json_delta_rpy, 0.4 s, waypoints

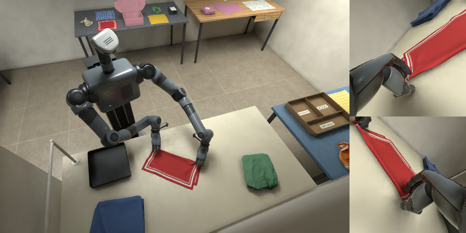R 373 100 26, 9 -12 -99, 86 -50 14, 32, tips 17 23 123, 26 71 124, 6 71 124, -15 71 121. L 629 292 25, 10 -13 -99, -64 75 -17, 32, tips 17 -22 124, 26 -70 125, 6 -70 125, -15 -71 121. Base. Camera 904 -169 1252, -46 36 -81, 57 82 4

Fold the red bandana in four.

{"right": {"position": {"x": -8.3, "y": 9.9, "z": 7.1}, "rotation": {"roll": 5.5, "pitch": 4.0, "yaw": 0.2}, "grip": 0.46, "thumb": {"thumb_x": 0.1, "thumb_y": -5.8, "thumb_z": 0.0}, "index": {"index_x": 0.8, "index_y": 6.1, "index_z": 0.0}, "middle": {"middle_x": 0.0, "middle_y": 6.0, "middle_z": 0.0}, "ring": {"ring_x": -0.8, "ring_y": 6.1, "ring_z": -0.1}}, "left": {"position": {"x": -7.0, "y": 10.1, "z": 6.7}, "rotation": {"roll": 6.3, "pitch": 4.5, "yaw": 0.3}, "grip": 0.46, "thumb": {"thumb_x": 0.1, "thumb_y": 5.5, "thumb_z": 0.0}, "index": {"index_x": 0.8, "index_y": -6.2, "index_z": 0.1}, "middle": {"middle_x": 0.0, "middle_y": -6.2, "middle_z": 0.0}, "ring": {"ring_x": -0.8, "ring_y": -5.8, "ring_z": -0.1}}}
